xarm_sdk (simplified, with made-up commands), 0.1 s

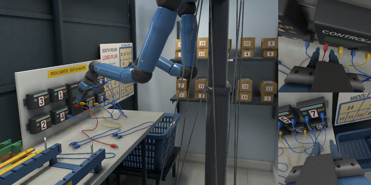R 506 -304 247, 70 0 -71, -1 -100 0, 34. L 646 75 166, 51 1 -86, 1 -100 0, 34. Base. Camera -189 1410 495, 33 -93 -19, -94 -33 -3
right.set_servo_cartesian([505.8, -303.7, 247.5, -179.9, -44.7, -0.4])
right.set_gripper_position(307)
left.set_servo_cartesian([645.8, 74.7, 165.6, -179.8, -30.8, 0.6])
left.set_gripper_position(306)
base.move(0.0, 0.0, 0.0)

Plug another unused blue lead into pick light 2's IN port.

right.set_servo_cartesian([504.5, -303.5, 248.3, -179.9, -44.8, -0.4])
left.set_servo_cartesian([624.6, 101.4, 181.1, -179.0, -32.0, 7.2])
base.move(-0.1, 0.0, 0.0)
